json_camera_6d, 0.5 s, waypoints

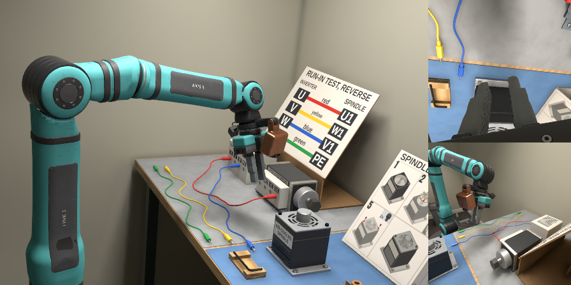R 122 95 1617, 17 98 8, 69 -17 71, 22. Camera 1538, 8 -95 -31
{"arm": {"position": [0.122, 0.095, 1.617], "rotation": [-0.708, 0.064, 0.703, 0.686, -0.172, 0.707], "gripper": 0.022}}

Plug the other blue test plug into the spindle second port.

{"arm": {"position": [0.096, 0.123, 1.569], "rotation": [-0.263, 0.023, 0.965, 0.965, 0.005, 0.263], "gripper": 0.022}}
